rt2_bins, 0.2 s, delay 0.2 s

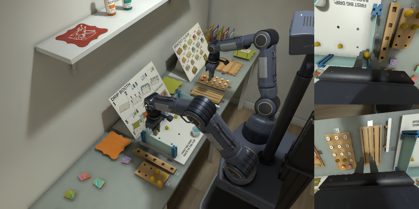R 447 -370 132, 0 0 -100, 0 100 0, 16. L 511 191 117, 0 0 -100, 0 100 0, 20. Base. Camera 12 834 1097, 43 -58 -69, -83 -55 -6

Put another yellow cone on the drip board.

0 128 128 128 128 128 128 218 130 122 112 128 128 128 254 128 128 128
